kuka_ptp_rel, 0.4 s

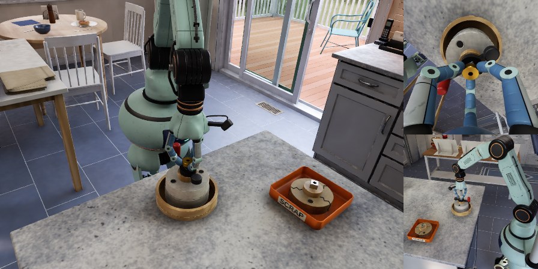R joints 24 23 102 2 52 43, 443 -201 133, -1 0 -100, 37 -93 0, 24, tips 0 -20 146, 17 10 146, -17 10 147. Torso joints 322. Base. Camera 960 -570 617, -66 52 -53, 60 80 5

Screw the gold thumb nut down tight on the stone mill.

PTP_REL {A1 0.08, A2 -0.11, A3 0.39, A4 0.31, A5 -0.55, A6 47.27}
GRIP(9.3)
